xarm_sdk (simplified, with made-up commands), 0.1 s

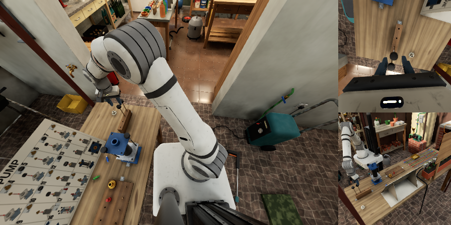R 411 448 232, -1 0 -100, -11 99 0, 40. Base. Camera -8 147 788, 52 -3 -85, -5 -100 0
arm.set_servo_cartesian([411.4, 447.9, 231.9, -179.8, -0.3, -173.4])
arm.set_gripper_position(311)
base.move(0.0, 0.0, 0.0)

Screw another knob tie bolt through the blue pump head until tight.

arm.set_servo_cartesian([411.5, 448.0, 226.7, -179.8, -0.3, -173.4])
